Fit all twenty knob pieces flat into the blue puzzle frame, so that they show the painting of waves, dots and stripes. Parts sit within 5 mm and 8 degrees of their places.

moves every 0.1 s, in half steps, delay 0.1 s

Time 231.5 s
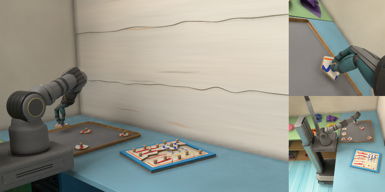C510 R389604676500600500418500557004t514530604i518547605m504548605e429539589

R616496444499558498500
R636498431496568498500e560420410
R648498426496574498500
R651498423496574498500
R651498423496574498500
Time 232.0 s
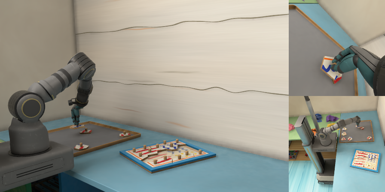C510 R417604662501600498453503588004t514530604i518547605m504548605e440522571

R651498423494576500500
R652498425494576500500
R652496425494576500500
R651496426497574500500
R651498426497574500500
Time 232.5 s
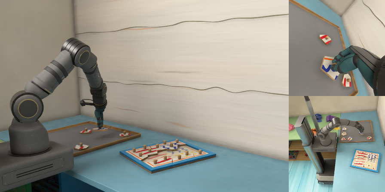C510 R448603645498600494507506600004t514530604i518547605m504548605e437510559

R652498425497576500500
R652498425497576500500
R652498425499576498500
R652498425502576499500
R651498426503574497500
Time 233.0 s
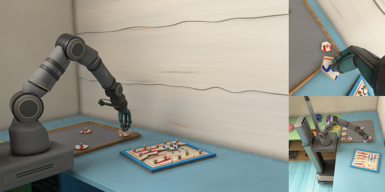C510 R480603629495600495559507580004t514530604i518547605m504548605e433507558

R651500426502574496500
R651500426502574496500
R651500426500576494500
R649500425502576493500
R646502427502574493500
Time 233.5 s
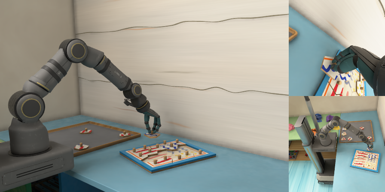C510 R512603612495600500593504537004t514530604i518547605m504548605e436512564

R639504431500570494500
R626506440500564494500
R602510450498552494500
R577514464499538496500
R550514478499524496500
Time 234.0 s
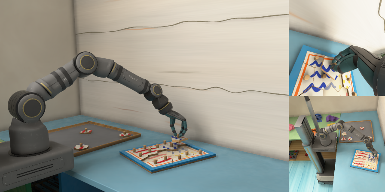C510 R537605599499600502600501494004t514530604i518547605m504548605e444527570

R526510488499514498500
R512506495
hold
hold
hold
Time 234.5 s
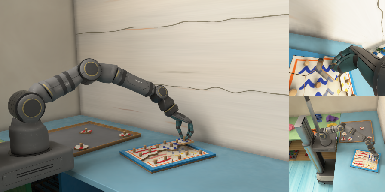C510 R540606598500600501599500488004t514530604i518547605m504548605e446531570

hold
hold
hold
R497500500
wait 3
R502510499502500499500
R502520499503500500500
